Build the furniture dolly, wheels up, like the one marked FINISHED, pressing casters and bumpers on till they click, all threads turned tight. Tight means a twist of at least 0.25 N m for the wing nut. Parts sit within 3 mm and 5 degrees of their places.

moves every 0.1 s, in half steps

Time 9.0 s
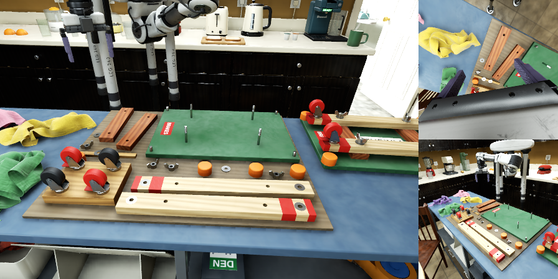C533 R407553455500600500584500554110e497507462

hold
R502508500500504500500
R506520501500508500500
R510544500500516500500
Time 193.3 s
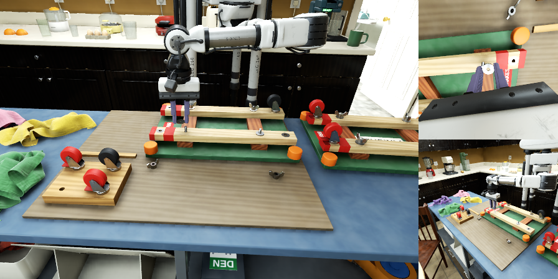C533 R479589417499600500400499492025e570527432

R525524506
R510514502
R502506500
hold
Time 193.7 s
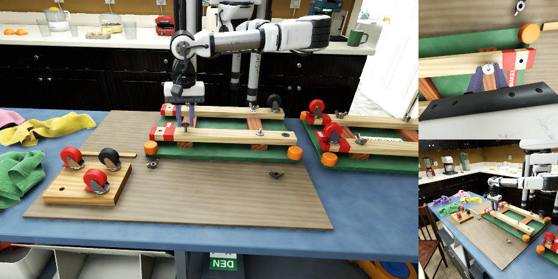C533 R483592418499600500400499492025e573528434

hold
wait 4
R500500498
R500504498
R500510500
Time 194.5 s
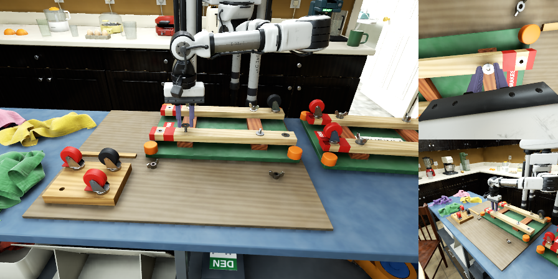C533 R483593417499600500400499492025e573528434

R500516500
R500520500
R500520500
R500516500
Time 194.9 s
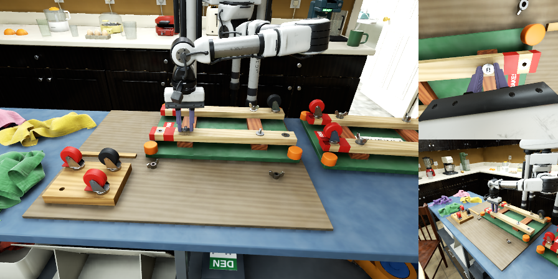C533 R483597417499600500400499492025e573530433

hold
R500502500
hold
hold
R500500500500500500517
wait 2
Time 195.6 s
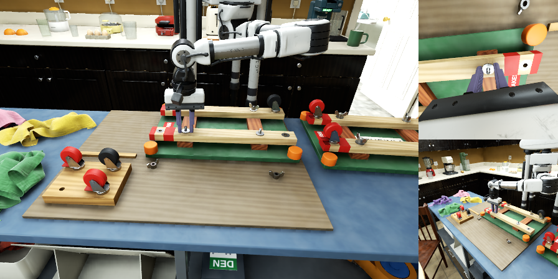C533 R483598417499600500400499492025e573530433

hold
hold
hold
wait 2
R500486500
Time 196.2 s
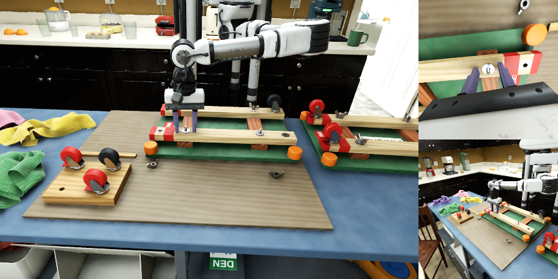C533 R483598417499600501400499492042e573530433

R502470498500502500500
R513454492500508500500
R529448484500516500500
R556462471500532500500e538496527
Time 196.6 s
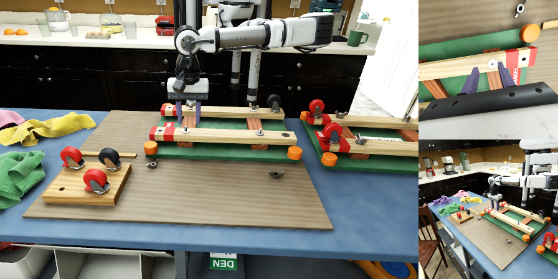C533 R487588415499600500400499501042e575526436

R576482456500548498494e551512533
R590494446500556498500
R594500445500560498500
R594502445500562500500
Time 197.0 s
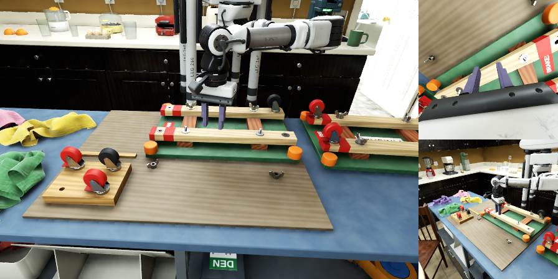C533 R506587404500600501409500541036e586529443

R597502443500562500500
R597502443498562500500
R596500445498560498500
R596500445500560498500
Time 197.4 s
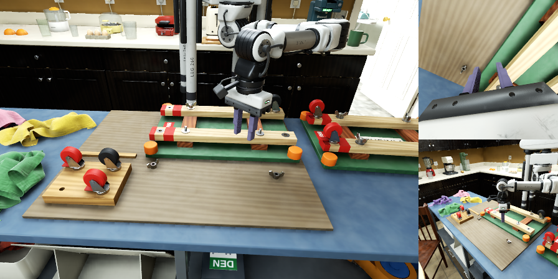C533 R526587392500600500435500576036e594532451

R594504445500562498500
R588514448500558500500
R579526454498550498500
R554548468498536498500
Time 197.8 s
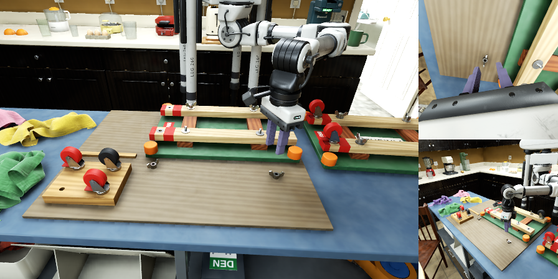C533 R544591381500600500469500595036e598534455

R529566483498520500500
R511562494500508500500
R502542498e502526500
R498520500e500516500
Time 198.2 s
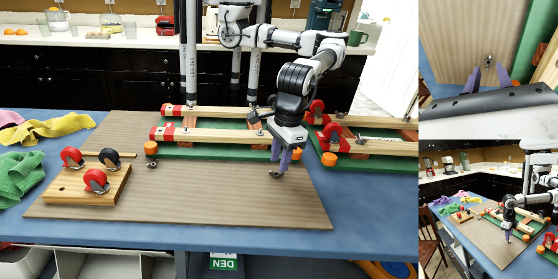C533 R547602380500600500475500597036e598541455

hold
hold
hold
hold
R500508500
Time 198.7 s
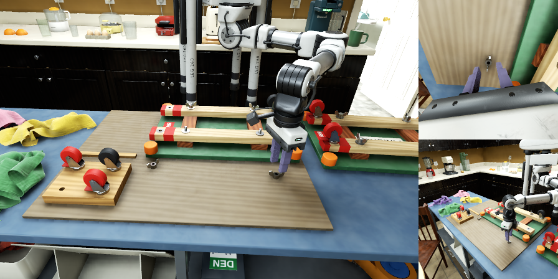C533 R546602380500600500475501597036e598541455

R500520502500500502500
R500534502
R500544500
R500538498
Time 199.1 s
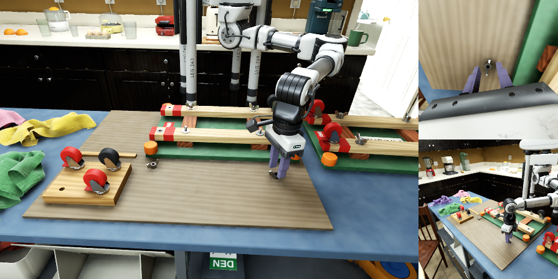C533 R546609380499600499475500597036e598545455

R500524500
R500510500
R500504500
hold
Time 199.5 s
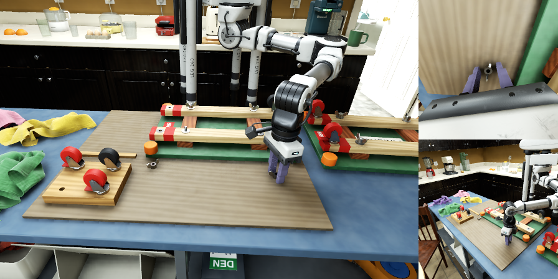C533 R546612380499600499475500597036e598546455

R500500500500500500464
hold
hold
hold
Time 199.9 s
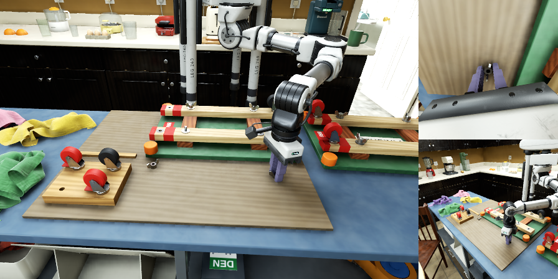C533 R546612380499600499475500597021e598546455

hold
hold
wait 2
R498478512
R495454528
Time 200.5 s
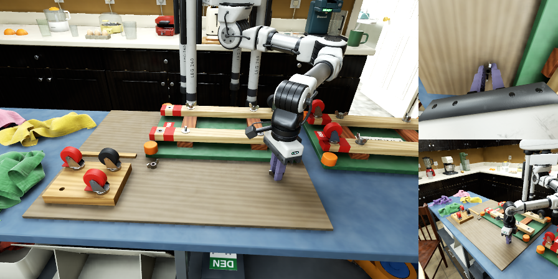C533 R546611381499600499475500597015e599546456

R492434549
R487426569
R484426583
R483430588e527472545
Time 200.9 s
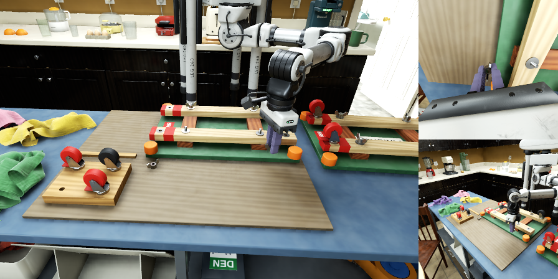C533 R544596394500600499475501597015e604538463

R481438588
R482450584
R487484567
R491518545500500500500
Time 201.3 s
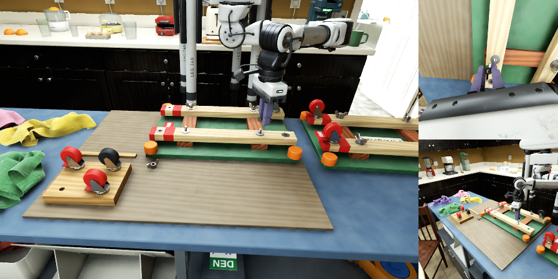C533 R541586411500600499475501597015e608533472

R496536524
R498532510
R499520504
hold
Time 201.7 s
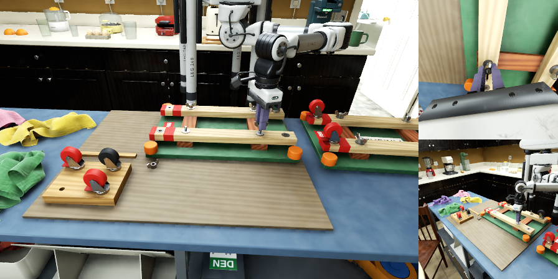C533 R540592414500600499475501597015e609536474

hold
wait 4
R502500498
hold
R500506498
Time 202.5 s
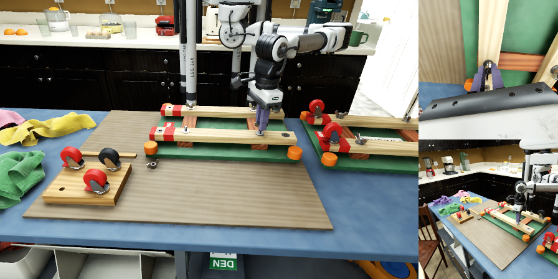C533 R540593414500600499475501597015e610536474

R500512500
R500516500
R500516500
R500510500
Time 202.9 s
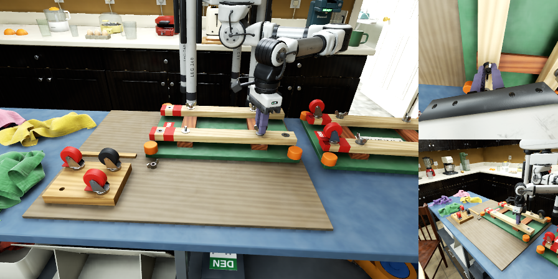C533 R540596414500600499475501597015e610538474

hold
hold
R500502500500512500500
R500502500500526500500
R500502500500546500500
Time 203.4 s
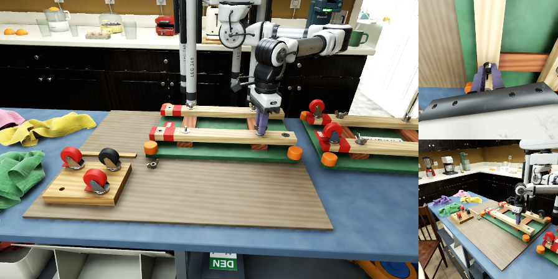C533 R540596414500600499483501599015e610538474

R500502500500566500500
R500502500500578500500
R500502500500584500500e500512500
R500502500500582500500
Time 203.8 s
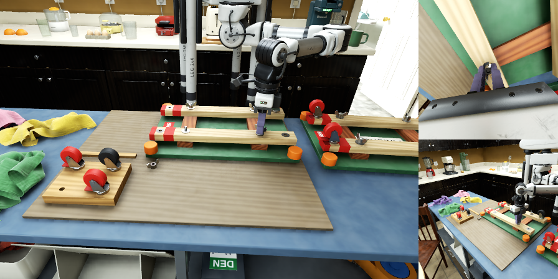C533 R540596414499600499527501596015e610539474

R500502500500574502500
R502502500500556502500
R500502500498536500525
hold
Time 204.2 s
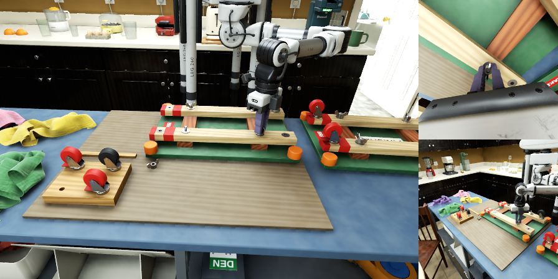C533 R540596414498600499570502572015e610539474

R500502498498506500500
hold
R500500500
hold
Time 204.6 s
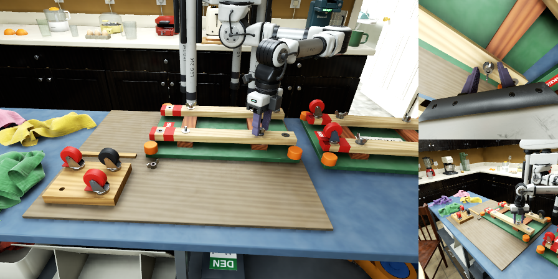C533 R540596414499600498571502570040e610540474

hold
hold
R493486495502500500500
R490476486
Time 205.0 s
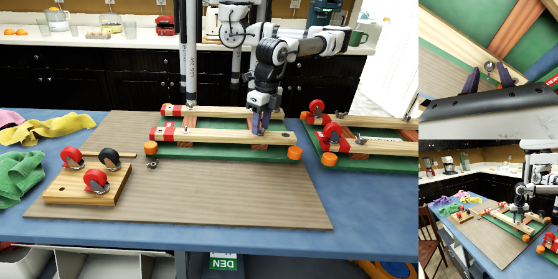C533 R539594413498600499572502570040e610539474

R502480476502492500500
R515494468502484500500
R510500465500480500500
R495502467500480500500
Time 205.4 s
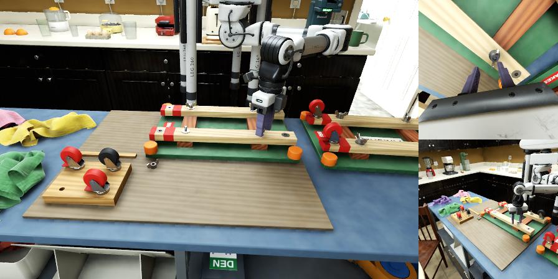C533 R541592407498600500563501578040e608538470

R486502475500482500500
R478502484500482500500
R470500499498482500500
R461500514498480500500
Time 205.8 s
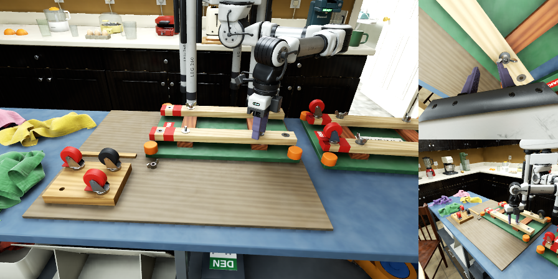C533 R537593404499600500554501584040e605537465

R468500521500480500500
R480500525502480500500
R499500528500480500500
R513500531500480500500
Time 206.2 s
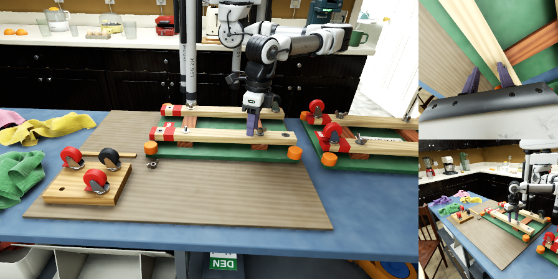C533 R533593410499600499539501592039e605536465

R522500524502480500500
R530500513502480500500
R541500499500482500500
R549502488500482498500
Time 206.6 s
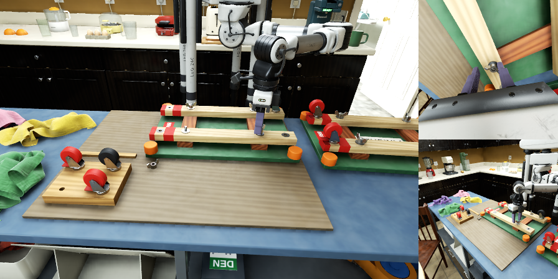C533 R539593412499600500526501597040e608536471

R544502479500480498500
R529500474500480500500
R509500471500480500500
R497500469500480500500
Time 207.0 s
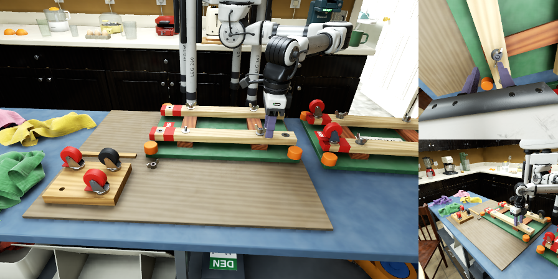C533 R544593407499600500511500599040e609536472

R484500473498480500500e486502473
R472500483498482500500e486506473
R463500494500482500500
R459498503500482502500
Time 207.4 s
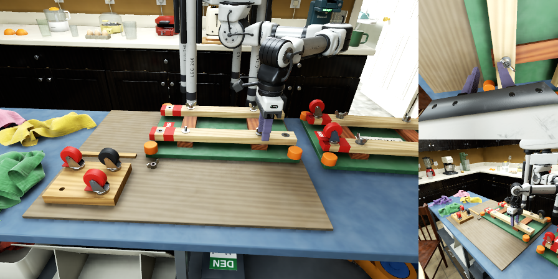C533 R539593404499600500497500600040e606536467

R469500515500480502500
R486500526500480500500
R499500530500480500500
R507500532500480500500
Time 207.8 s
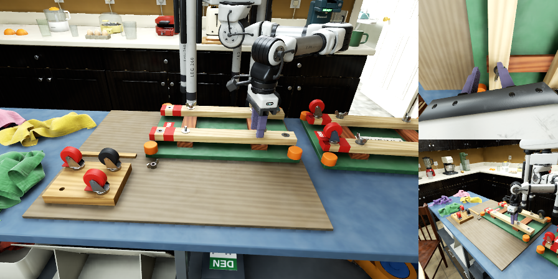C533 R536593408499600500485500599039e606536467

R526500527502480500500
R545502520502480500500
R549502512500482500500
R544500503500482500500
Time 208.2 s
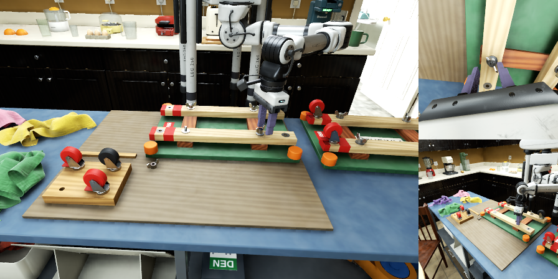C533 R544593412499600500469500595040e610536475

R531500487500482500500
R521500473500480500500
R511500471500480498500
R501500472500480498500
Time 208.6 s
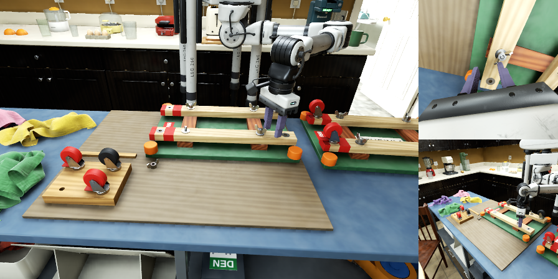C533 R548593408499600500456499590040e610536475

R480500474500482498500
R465500476500480498500
R464500486498480500500
R469500501498480502500
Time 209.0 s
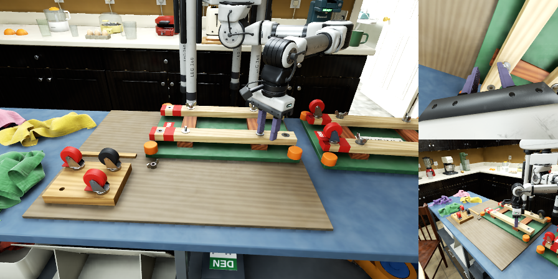C533 R542593404500600500443500582040e607535468

R479500519500480502500
R483500530500480500500
R496502534500482500500
R513502535500482500500
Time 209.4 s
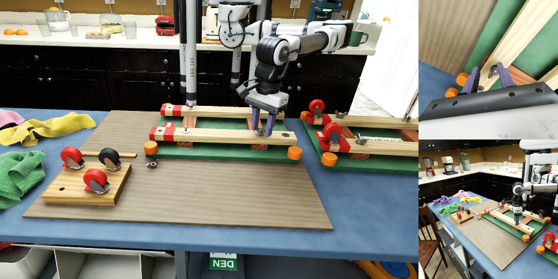C533 R540593410500600500432500574039e607534470

R527502535502480500500
R535500534502480500500
R537500520502480500500
R534500502502480500500
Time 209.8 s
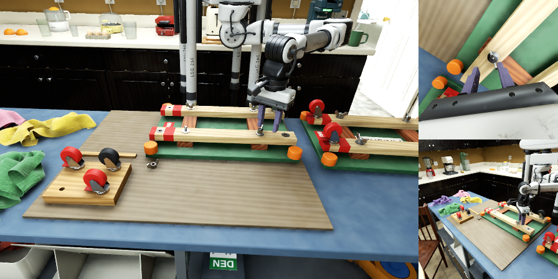C533 R547593415499600500422499563040e611534478

R529500486502482500500
R526500480500482500500e502510502
R511500471500480500500e494508485
R492500464500480500500
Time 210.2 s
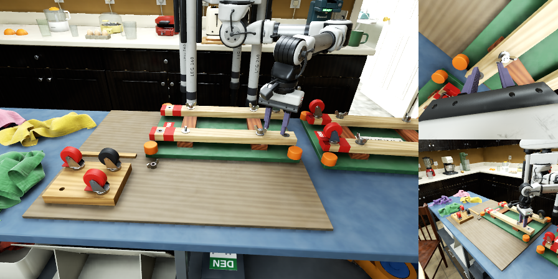C533 R550593410499600501414498551040e612535479

R481500466500480500500
R476500474498480500500
R471500491498480500500
R470500507498480500500
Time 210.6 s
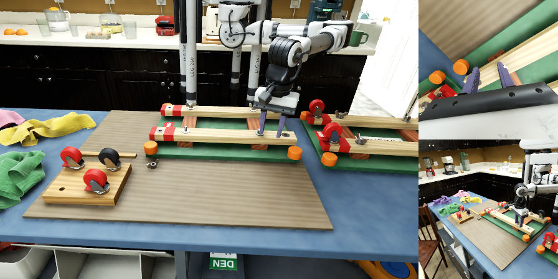C533 R545593407499600501407499538039e609535472

R475502518500480500500
R481502527500482500500
R495502542500482500500
R508500552500482502500
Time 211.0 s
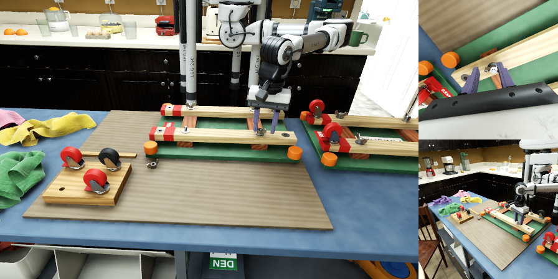C533 R542594413499600500403499525040e609534474

R517500545502482500500
R517500529502482498500
R512500512
hold
